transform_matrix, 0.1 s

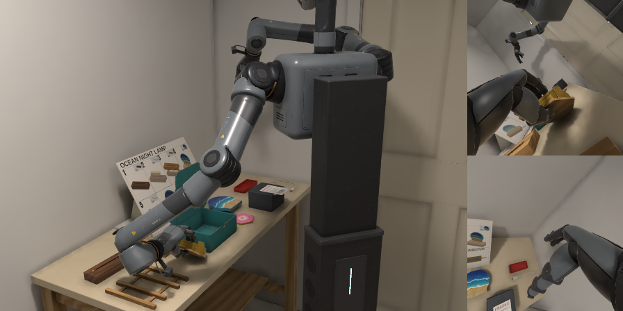R 532 101 492, 0 0 -100, 100 0 0, 96, tips 17 -13 122, 29 106 123, 6 107 125, -13 40 67. L 70 447 66, 54 -52 -66, -39 54 -75, 24, tips 17 -27 123, 25 -68 124, 6 -67 124, -14 -44 55. Base. Camera -1236 675 762, 92 -27 -29, -29 -96 -2
right matrix: 0.000 1.000 0.000 0.532 1.000 0.000 -0.001 0.101 -0.001 0.000 -1.000 0.492; gripper: 0.096; thumb: 0.017 -0.013 0.122; index: 0.029 0.106 0.123; middle: 0.006 0.107 0.125; ring: -0.013 0.040 0.067
left matrix: -0.749 -0.391 0.535 0.070 -0.658 0.540 -0.525 0.447 -0.084 -0.745 -0.662 0.066; gripper: 0.024; thumb: 0.017 -0.027 0.123; index: 0.025 -0.068 0.124; middle: 0.006 -0.067 0.124; ring: -0.014 -0.044 0.055
base: 0.000 0.000 0.000

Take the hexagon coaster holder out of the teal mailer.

right matrix: 0.000 1.000 0.000 0.532 1.000 0.000 0.000 0.100 0.000 0.000 -1.000 0.492; ring: -0.013 0.040 0.068
left matrix: -0.749 -0.391 0.536 0.070 -0.657 0.541 -0.525 0.447 -0.085 -0.745 -0.662 0.067; gripper: 0.025; thumb: 0.017 -0.026 0.123; index: 0.025 -0.070 0.125; middle: 0.006 -0.069 0.125; ring: -0.014 -0.043 0.056
